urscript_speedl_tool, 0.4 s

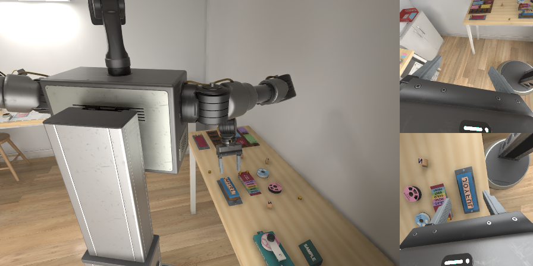R 145 627 842, 8 95 -29, -97 0 -26, 74. L -682 343 956, 60 61 53, 36 39 -85, 110. Base. Camera 1561, 0 46 89, 100 -1 0

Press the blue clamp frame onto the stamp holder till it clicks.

speedl(in_tool([0.004, -0.001, -0.019, 0.00, 0.00, 0.00]), a=5) # right
rq_move(84) # right
speedl(in_tool([0.000, 0.000, 0.000, 0.00, 0.00, 0.00]), a=5) # left
rq_move(0) # left
set_base([0.000, 0.000, 0.000])
